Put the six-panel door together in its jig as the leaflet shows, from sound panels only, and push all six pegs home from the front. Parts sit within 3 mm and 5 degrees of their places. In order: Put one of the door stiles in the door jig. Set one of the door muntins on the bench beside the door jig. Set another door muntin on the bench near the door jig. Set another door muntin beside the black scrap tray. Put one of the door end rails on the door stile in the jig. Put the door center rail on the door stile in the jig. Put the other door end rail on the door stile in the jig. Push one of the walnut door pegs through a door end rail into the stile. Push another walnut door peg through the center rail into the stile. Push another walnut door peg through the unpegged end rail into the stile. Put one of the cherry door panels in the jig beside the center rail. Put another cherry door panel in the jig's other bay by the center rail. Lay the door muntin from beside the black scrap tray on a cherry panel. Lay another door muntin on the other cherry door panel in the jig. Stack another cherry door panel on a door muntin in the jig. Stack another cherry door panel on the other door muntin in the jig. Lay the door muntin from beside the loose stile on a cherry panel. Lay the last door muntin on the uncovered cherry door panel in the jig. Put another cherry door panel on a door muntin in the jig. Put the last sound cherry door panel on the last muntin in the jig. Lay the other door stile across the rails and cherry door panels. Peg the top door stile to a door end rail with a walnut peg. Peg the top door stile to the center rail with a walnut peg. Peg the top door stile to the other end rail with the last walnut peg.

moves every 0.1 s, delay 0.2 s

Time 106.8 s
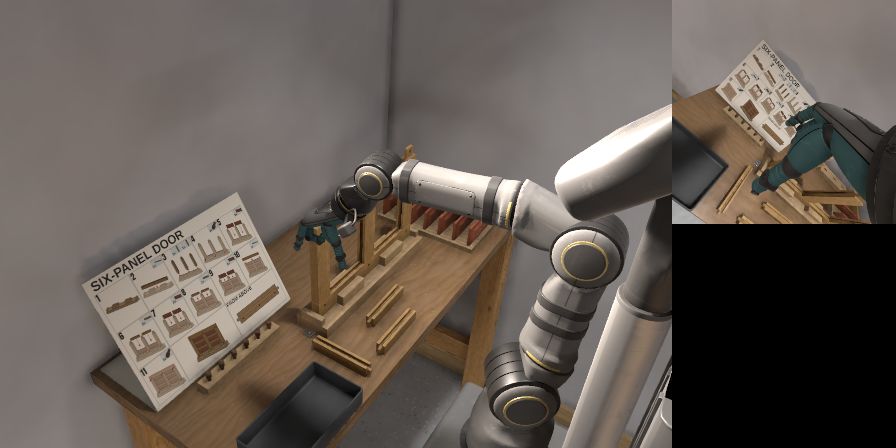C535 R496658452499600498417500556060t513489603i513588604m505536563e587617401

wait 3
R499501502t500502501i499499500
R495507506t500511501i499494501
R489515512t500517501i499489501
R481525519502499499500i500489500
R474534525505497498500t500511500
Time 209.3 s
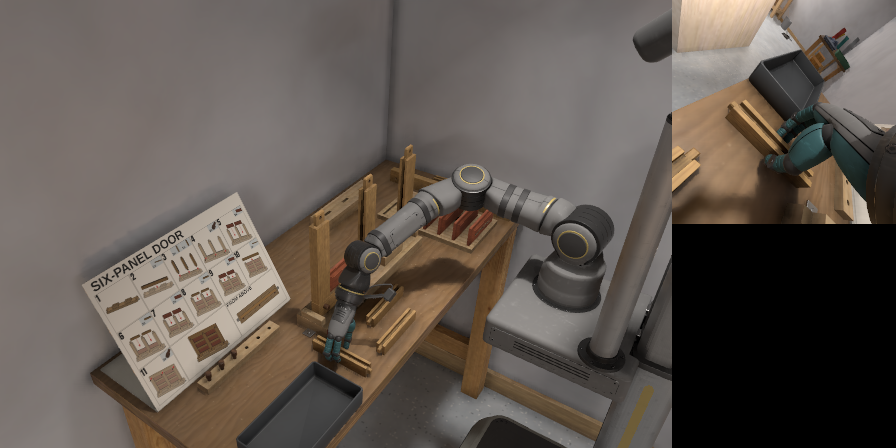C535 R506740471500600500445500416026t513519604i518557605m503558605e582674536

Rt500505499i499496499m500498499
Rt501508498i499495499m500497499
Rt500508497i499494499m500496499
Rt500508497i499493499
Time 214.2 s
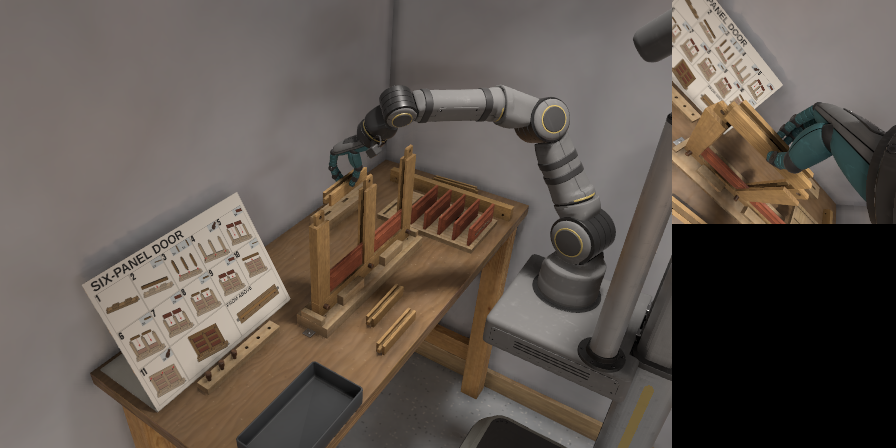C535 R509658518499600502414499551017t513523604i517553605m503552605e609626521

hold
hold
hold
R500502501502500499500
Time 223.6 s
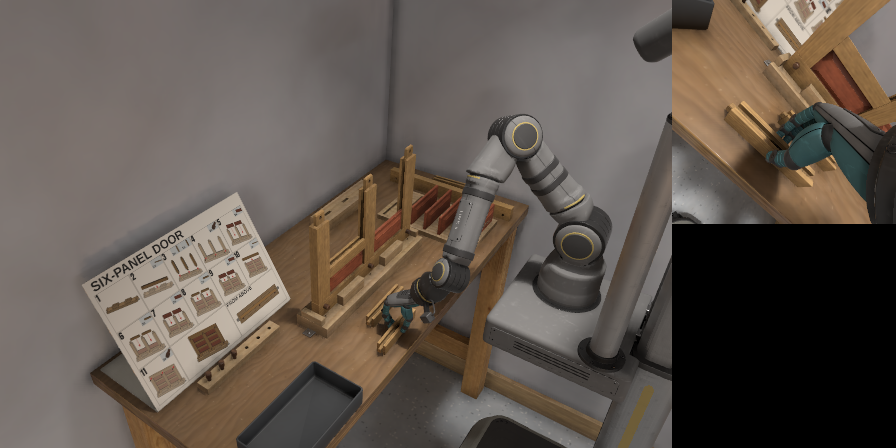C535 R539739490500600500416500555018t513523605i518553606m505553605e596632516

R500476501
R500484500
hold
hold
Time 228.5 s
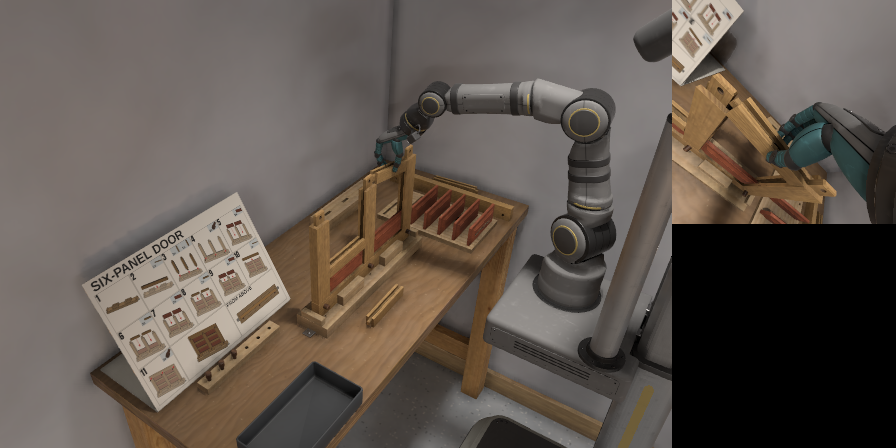C535 R537673559502600498419503558018t513523605i518553606m505553605e626617508

hold
hold
R500494501
R500488500
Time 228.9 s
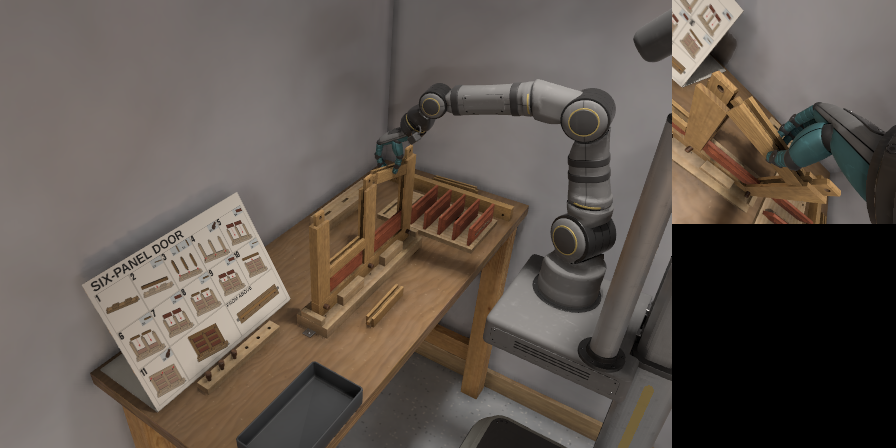C535 R537673559501600497419503558018t513523605i518553606m505553605e626617508

R500482500
R500479500
R500477501
R500476501
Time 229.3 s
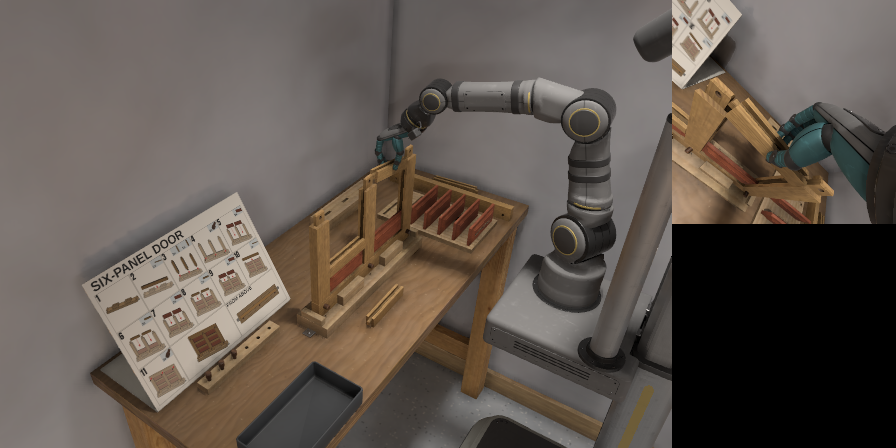C535 R537670559501600497419503558018t513523605i518553606m505553605e627617508

R500477501
R500480501
R500486501
R500492501
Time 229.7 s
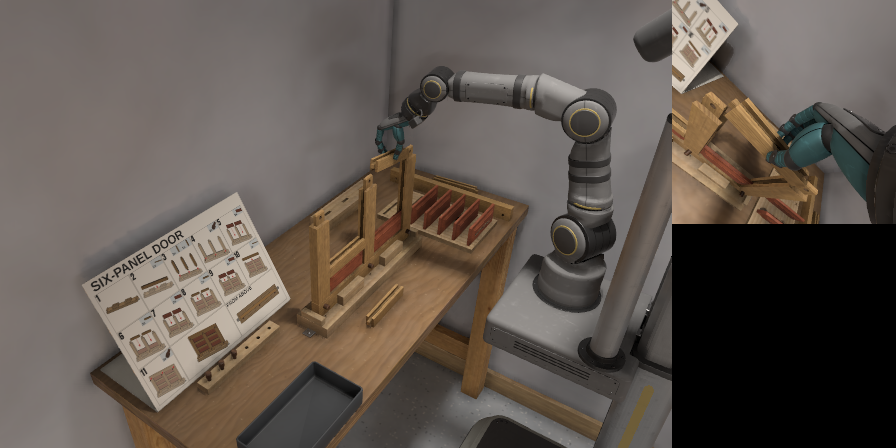C535 R537663559501600497419503558018t513523605i518553606m505553605e627617508

hold
hold
hold
R500500500504500498500
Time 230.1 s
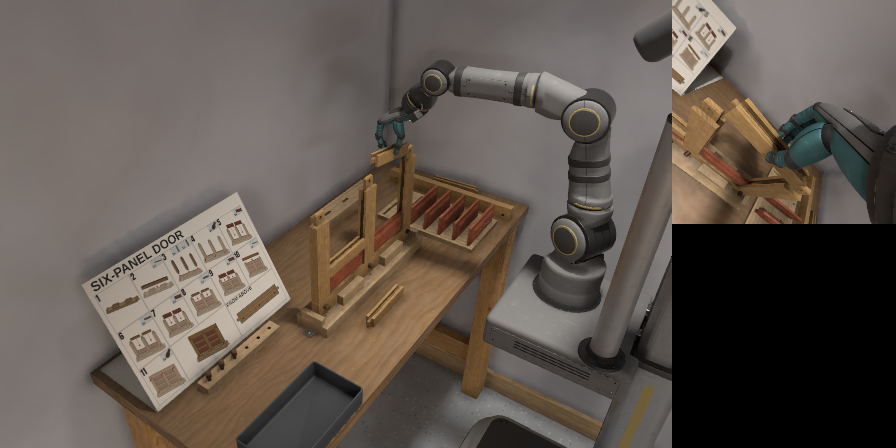C535 R537660559501600497419503558018t513523605i518553606m505553605e627617508

R499502499507500496500
R499503498510499494500
R498504498511499493500
R499506499510499493500
R499508499509500494500
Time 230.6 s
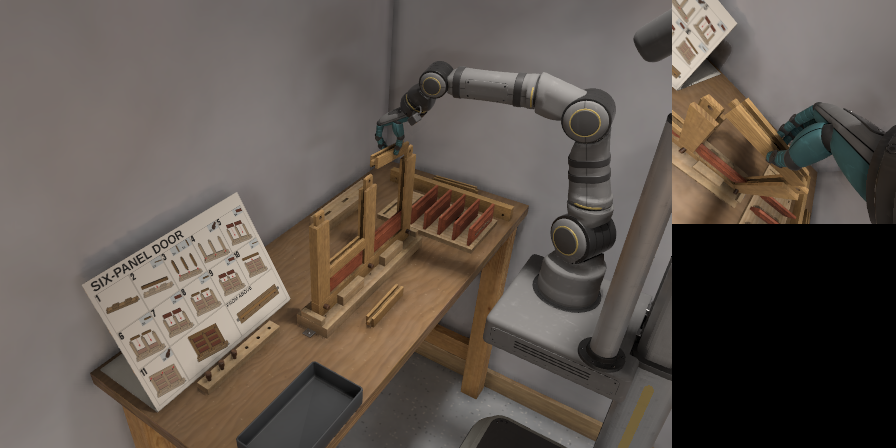C535 R537661559504600502419502559018t513523605i518553606m505553605e626617507

R499512499506500496500
R499516500
R499517500
R500517500
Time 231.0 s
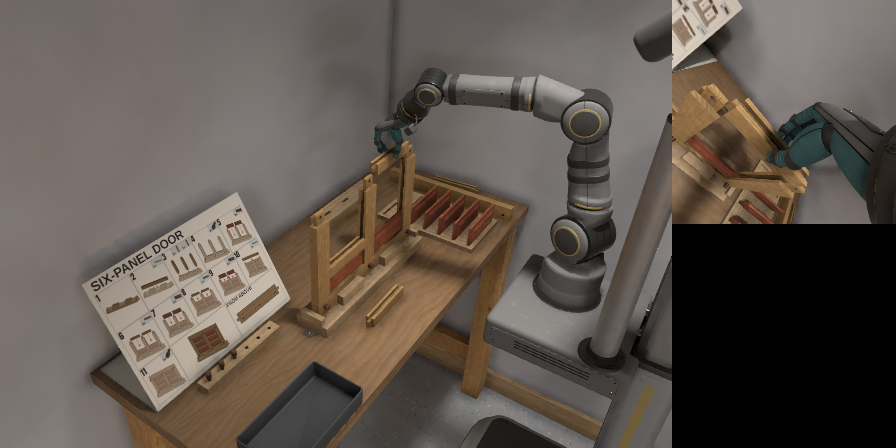C535 R537663559511599512419502558018t513523605i518553606m505553605e626617507

R500516500
R501515501499500501500
R501514502497500502500
R502513503496500503500
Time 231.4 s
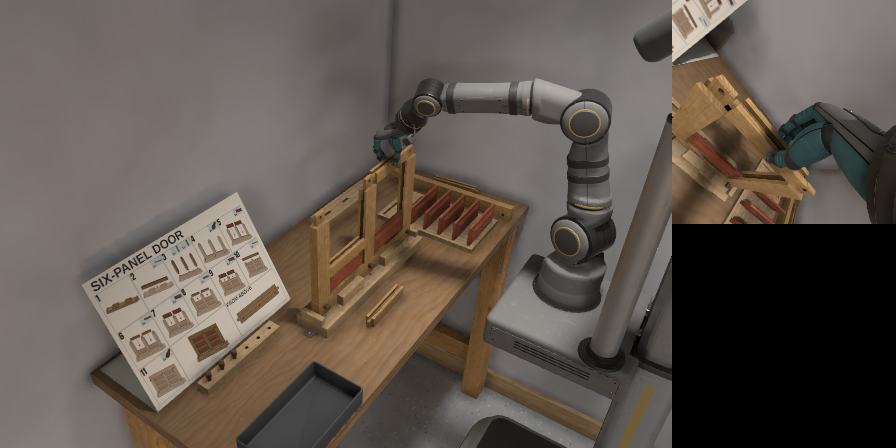C535 R536668558512598513419502558018t513523605i518553606m505553605e625617507

R501509503
R501505502498500502500
hold
hold
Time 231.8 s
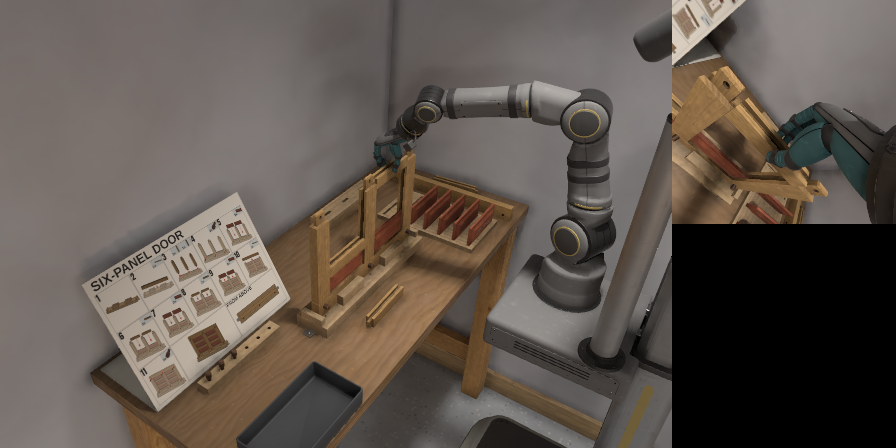C535 R537673559509599510419502558018t513523605i518553606m505553605e626617507

hold
hold
R500510501
R500520500
R500534500
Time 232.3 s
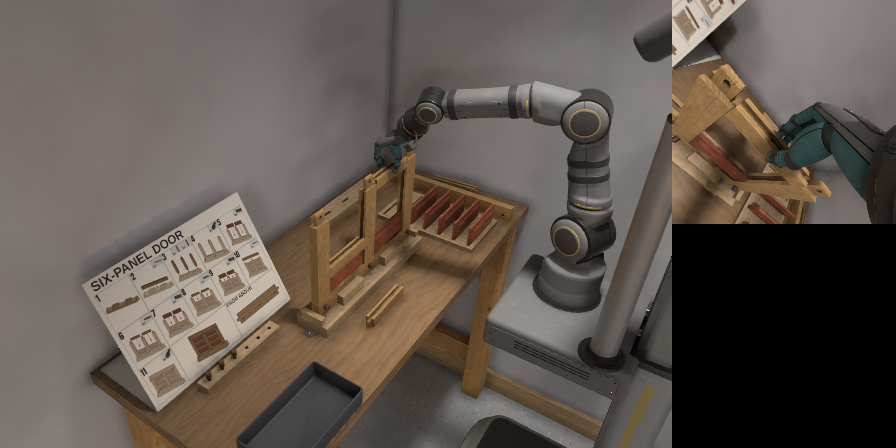C535 R537673559508599510419501558018t513523605i518553606m505553605e626617507

R500544500
R500551501
R500554501
R501553500
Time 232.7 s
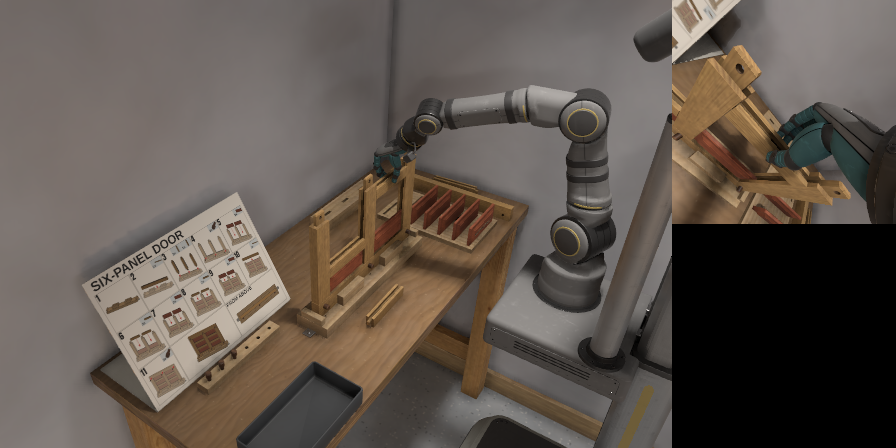C535 R537680559508599510419501558018t513523605i518553606m505553605e625618509

R501550500
R501542500
R500533500
R500525500
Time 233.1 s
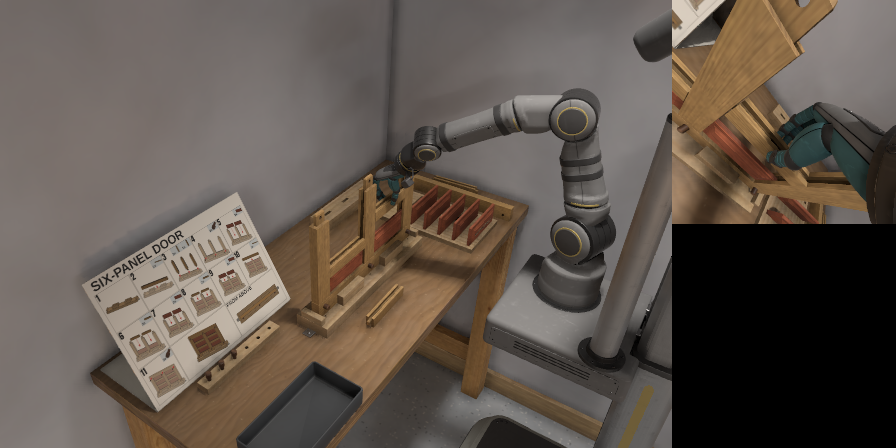C535 R537698559508599510419501558018t513523605i518553606m505553605e621619513

R500518500
R501512500
hold
hold
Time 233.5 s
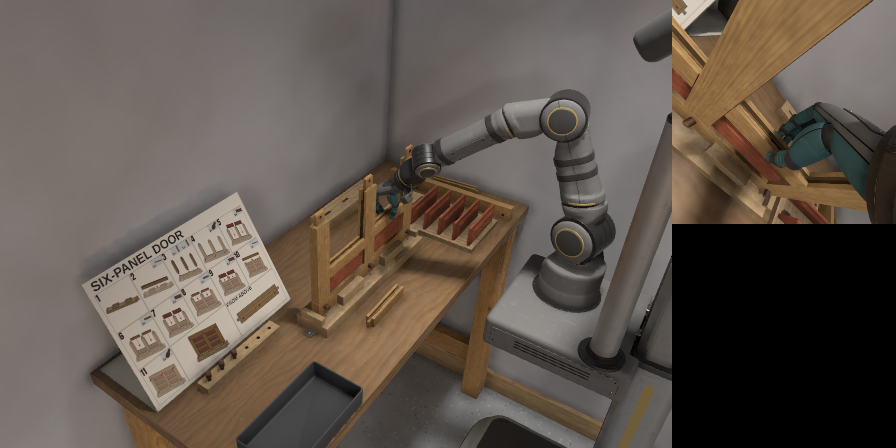C535 R537707559508599510419501558018t513523605i518553606m505553605e618620515

hold
R500500501
hold
Rt499502499i499500500m499500500
R500499501t500501500i499500500
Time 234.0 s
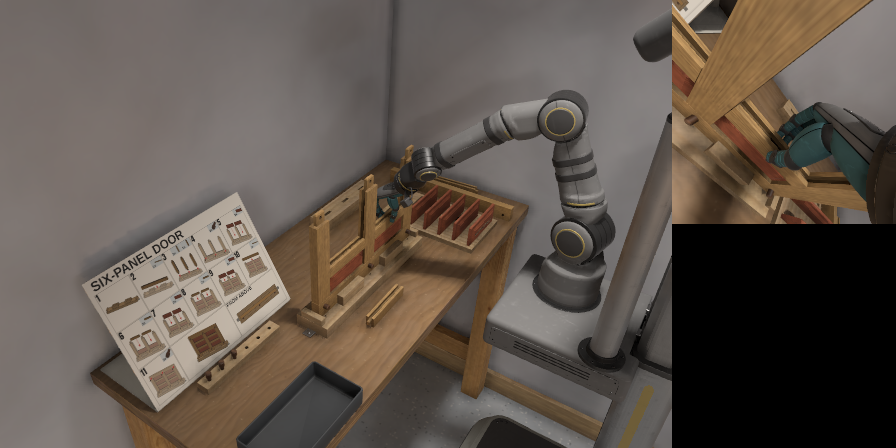C535 R537709559508599510419501558018t513523605i518553606m505553605e617621515

R500497501t500499500i500501500m500501500
R500489501m501501500
R500479501t500499500i501502500m501502500
R500466501499500500500t500498500i500502500m501502500
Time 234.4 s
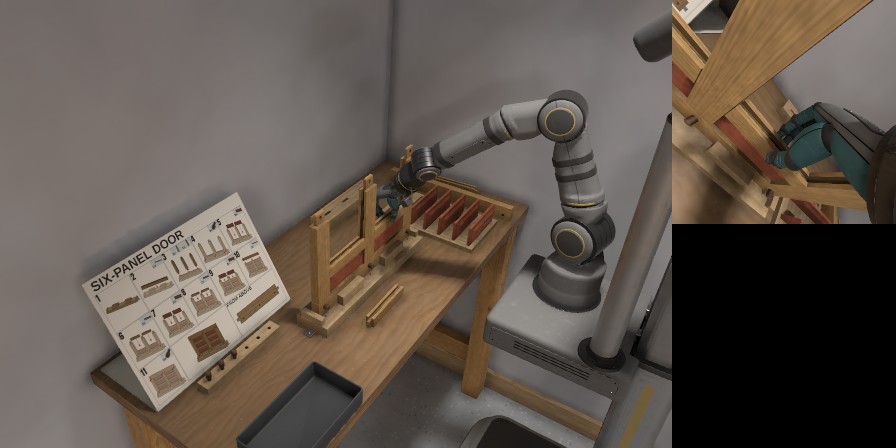C535 R537709559508599510419501558020t513522605i517554606m504554605e617621515

R501455502t500495500i500506500m500506500
R502443505499500501500m499505500
R504435508498500501500t500497499
R508430512t500500499
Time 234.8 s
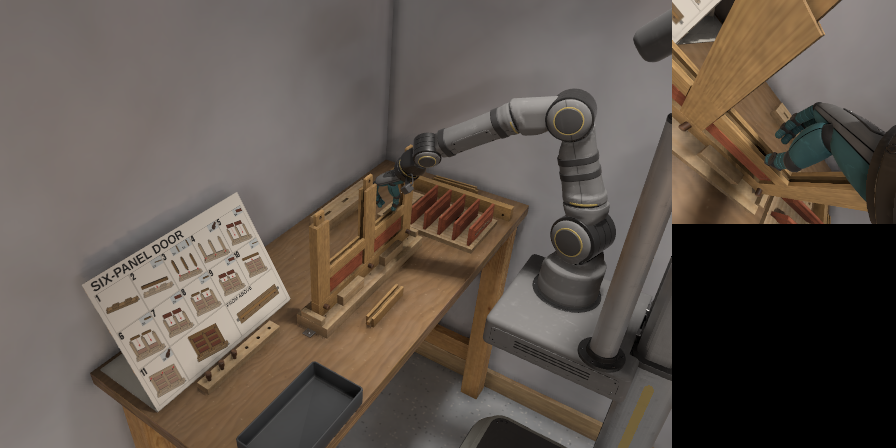C535 R537700559508599509419501558025t513520605i518557606m505557605e621619513

R511429516498500501500
R517433523498500501500
R522439530498500502500
R527452537
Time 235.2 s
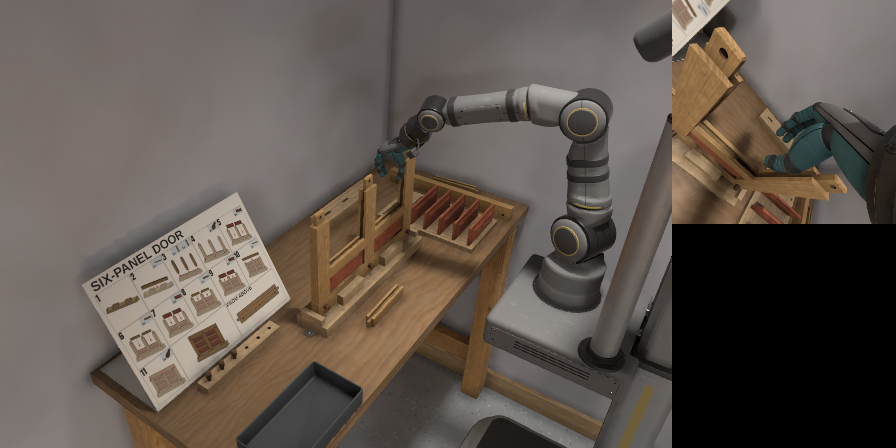C535 R539677563507599508419501559030t513518604i518561606m504561605e626617509

R530465541498500502500
R533483546
R534498550
R535515552499500501500
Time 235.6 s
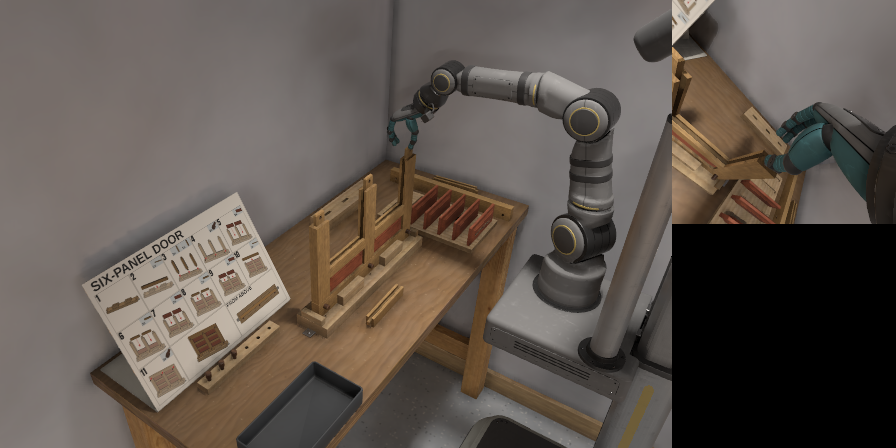C535 R546663572505600506419501559030t513518604i518561606m504561605e628617508

R535529553499500502500
R533541551498500502500e504507528
R530549548
R526555545498501502500
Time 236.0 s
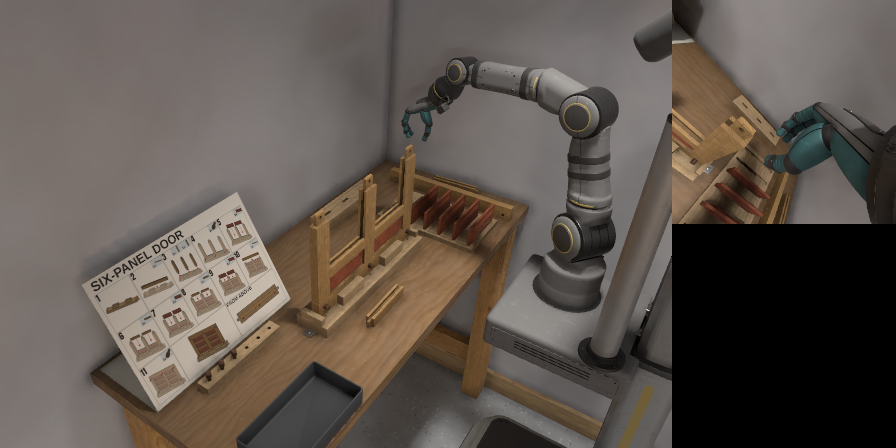C535 R558667589504600504419501558030t513518604i518561606m504561605e628618513

R522560541
R518563537498501502500
R515566534
R512568531
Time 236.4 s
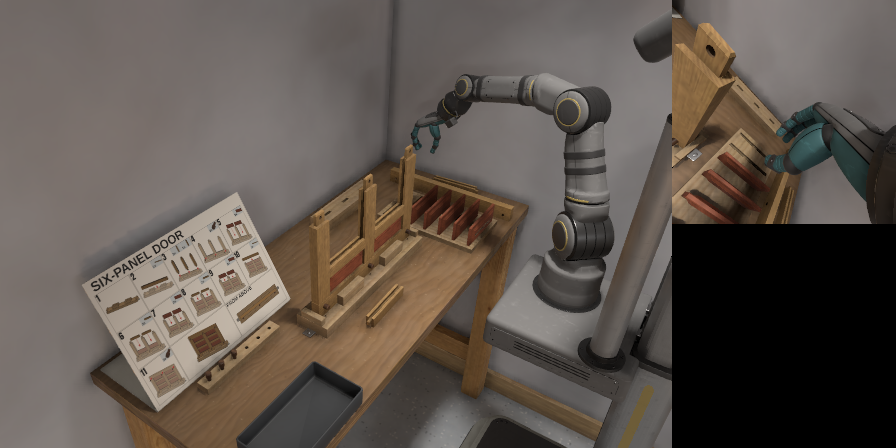C535 R566684603502600502419500559030t513518604i518561606m504561605e629621523

R510569527499500501500
R507566523
R504561517
R502550511
